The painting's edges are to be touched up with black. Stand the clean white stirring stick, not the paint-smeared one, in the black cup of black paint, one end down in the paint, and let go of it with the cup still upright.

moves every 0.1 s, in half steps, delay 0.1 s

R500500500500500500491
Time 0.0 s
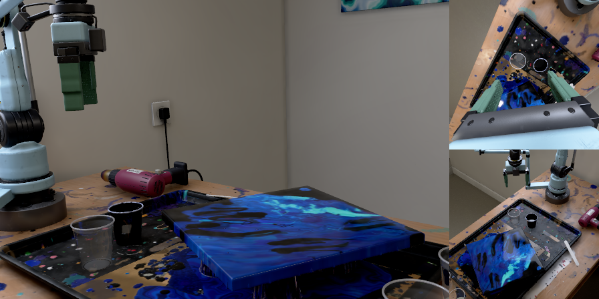C511 R440516447500600500494500600094

R507504510
R518512525501498499480
R533522547501496496500
R546532565503492491472
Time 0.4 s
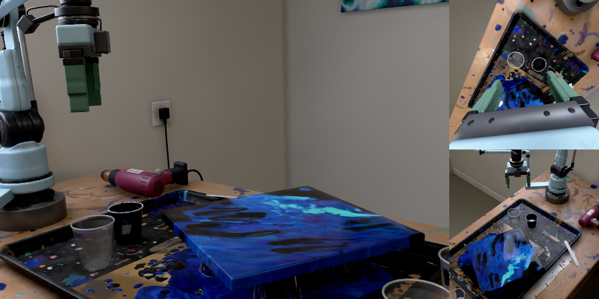C511 R442517450501600500494500600085

R557544583502490489500
R565554594504488484489
R567558598505486483500
R567562601505486483490
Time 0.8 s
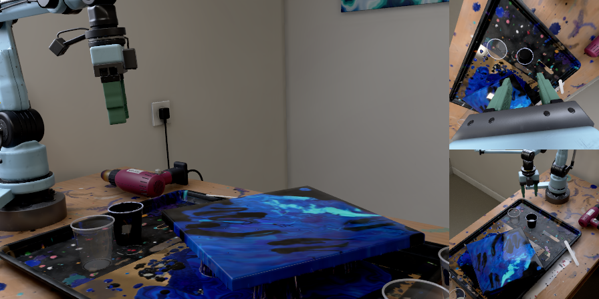C511 R453526466508600502487499599053

R567566601505486483500
R567570598504486481490
R565574594504484481500
R565578594506484481500
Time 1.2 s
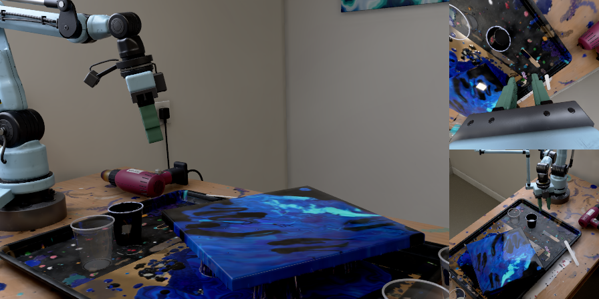C511 R466538484519598505478499597033

R564582590506484481500
R565586586506482479500
R558584573505484480500
R550578558505486483500
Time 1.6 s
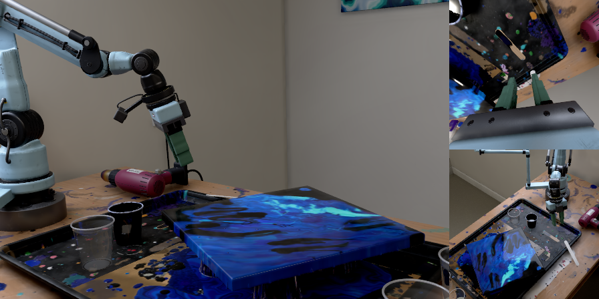C511 R478554501530595511467499594033

R538566538502490489500
R528550523
R515532511
hold
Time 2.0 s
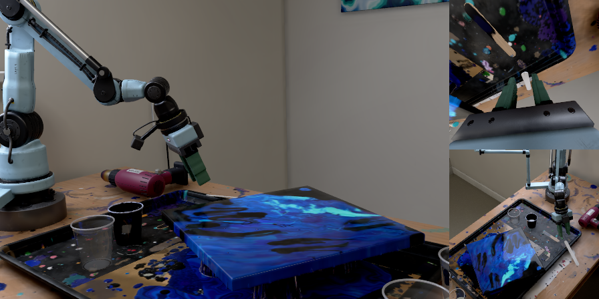C511 R485566508536592514461500592033

hold
R500500500
hold
R501504501501500499500
R507516504
R514532505
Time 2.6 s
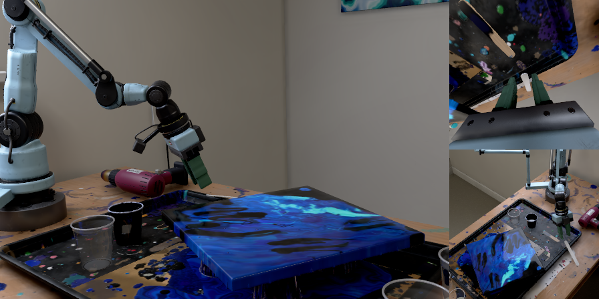C511 R485567509536592515462500592033

R519540506
R516538507
R511528505
R507520504
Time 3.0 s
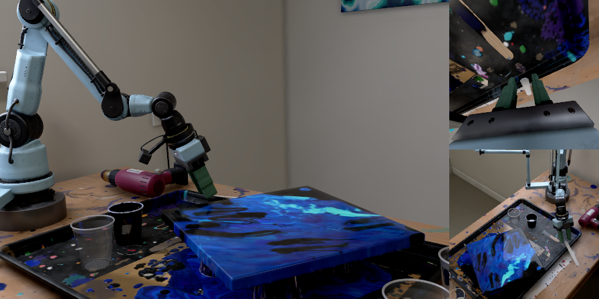C511 R488574510536592515462500592033

hold
R501504501
hold
R500500500500498500467
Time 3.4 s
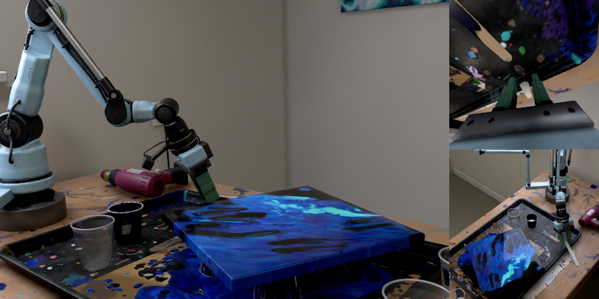C511 R489577510536592515462500592033

hold
hold
hold
hold
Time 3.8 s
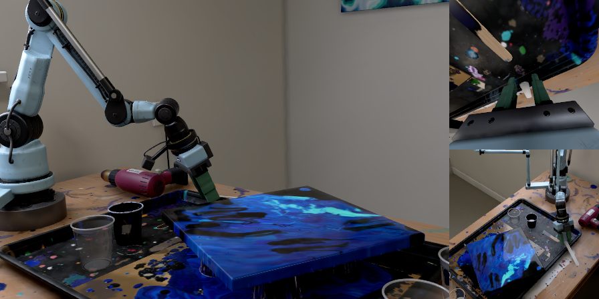C511 R489577510536592515461500592032

hold
hold
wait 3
R500482500
R500460497
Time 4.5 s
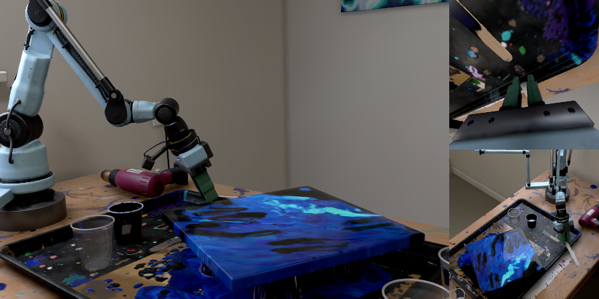C511 R489577510536592515461500592017

R495434490496496502500
R489416482492486503500
R481402468481468509500
R474398454469452512500
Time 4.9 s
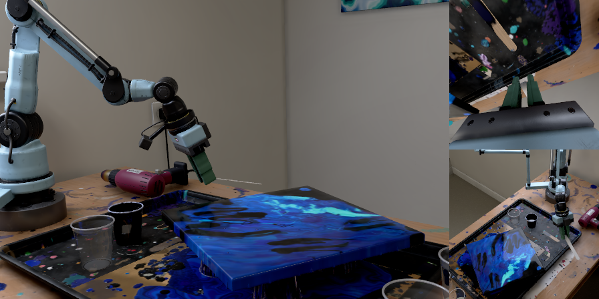C511 R488563508534593514456503590017

R467402442461440515500
R462410432458434516500
R459418424457432517500
R458426417457432517500
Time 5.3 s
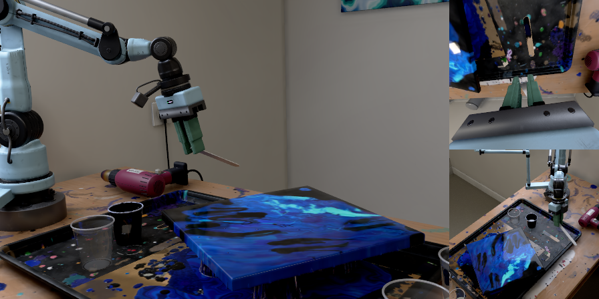C511 R481545497521598501424516563017

R456434412458434518500
R453442407455434518500
R451450403455434518500
R451460400455432518500
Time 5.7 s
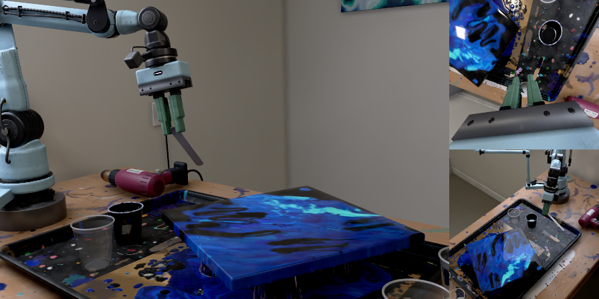C511 R473533480514597481404517520017

R450470396455432518500
R450482396458436518500
R454496403468450514500
R457506411478466509500
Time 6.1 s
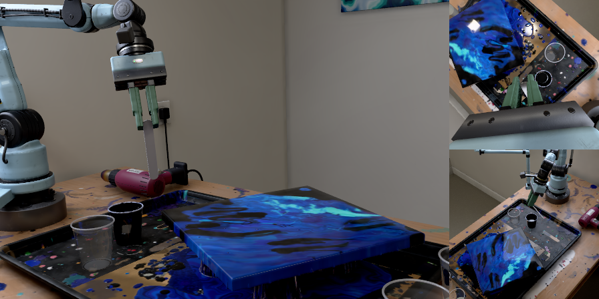C511 R463528461515591461403505475017

R467512433487482505500
R477514454
R488510478
R495504490
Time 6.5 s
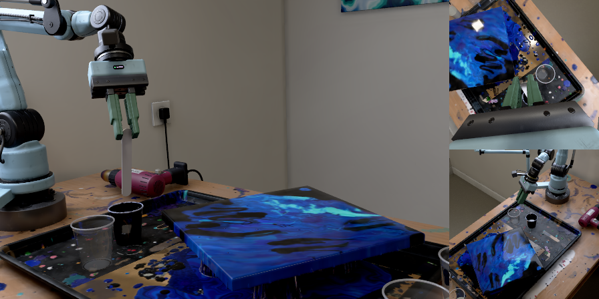C511 R457530449517588456407500463017

hold
hold
hold
R500512503
R497526506
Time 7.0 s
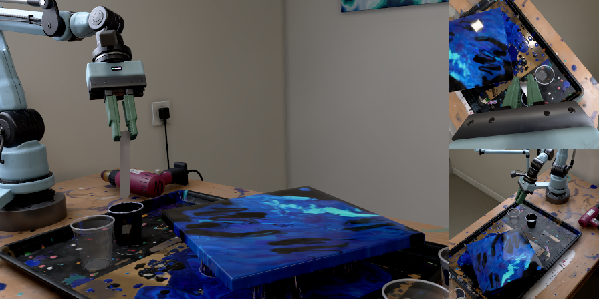C511 R457530448517588456407500464016

R496542510
R495552511
R496558513
R498558511
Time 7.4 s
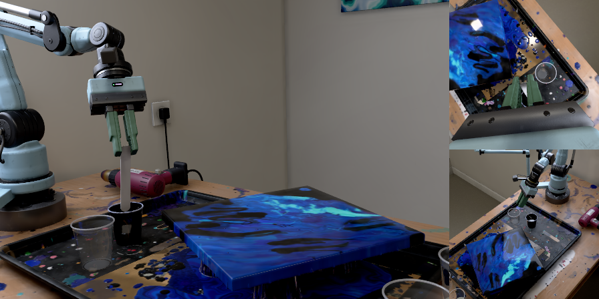C511 R456537450517588456407500464016

R498552511
R497544509
R499534507
R499524504
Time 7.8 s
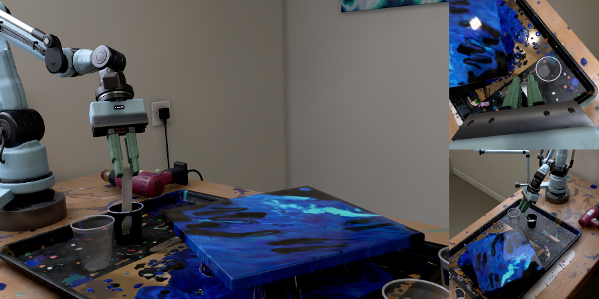C511 R456548452517588456407500464016

R499516504
R499510501
hold
R500502500
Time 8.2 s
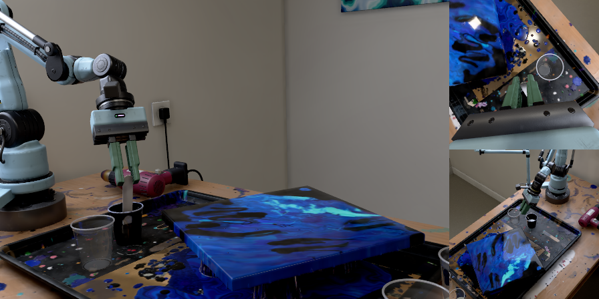C511 R456551452517588456407500464016

hold
hold
R500500500499500499524
hold
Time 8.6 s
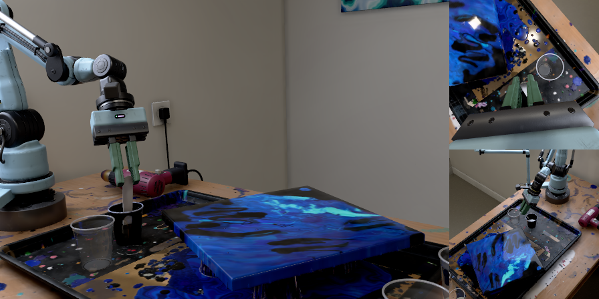C511 R456551452517588456407500464016

hold
hold
hold
hold
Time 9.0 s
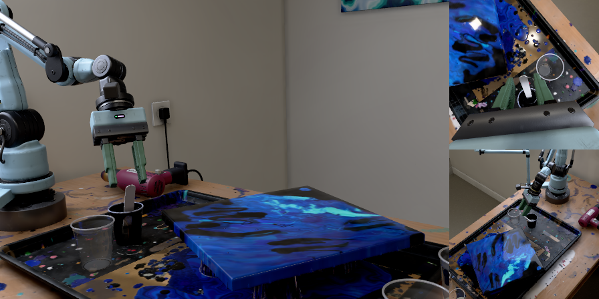C511 R456551452517588455407500464040

R499492504500500500518
R496480510
R493462516500500500516
R491444522
